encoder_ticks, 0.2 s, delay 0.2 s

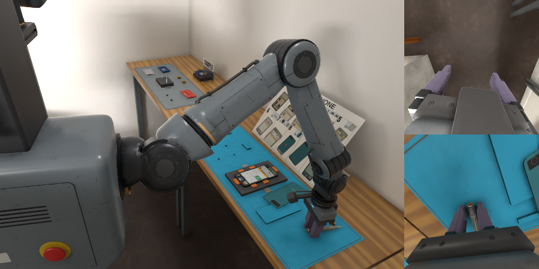R joints -27 129 -75 104 16 20 -163, 96 -694 835, 0 0 -100, 100 -3 0, 27. L joints 22 -7 -40 87 26 -110 15, 463 -22 772, 0 0 -100, 0 -100 0, 94. Torso joints 357. Base. Camera -428 -226 1572, 82 -17 -55, -19 -98 3
1738,3511,1195,3235,2233,2276,196,27,2293,1967,1588,3037,2346,798,2223,94,357,0,0,2048

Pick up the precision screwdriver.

1738,3511,1195,3235,2233,2275,197,23,2293,1967,1588,3037,2346,798,2223,94,357,0,0,2048
